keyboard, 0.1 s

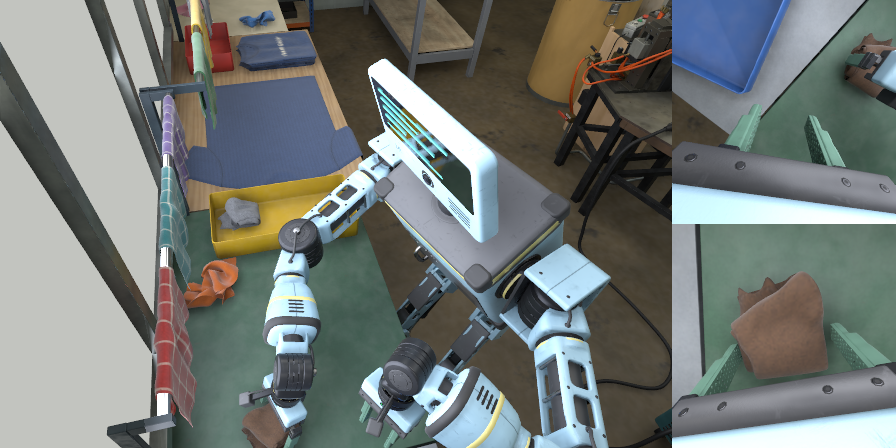R -117 1057 342, -22 97 -14, -53 0 85, 110. L 94 912 281, -19 97 -18, -68 0 73, 54. Base. Camera 1086, 1 75 66, 100 -2 0

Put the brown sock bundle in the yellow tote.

R> f1
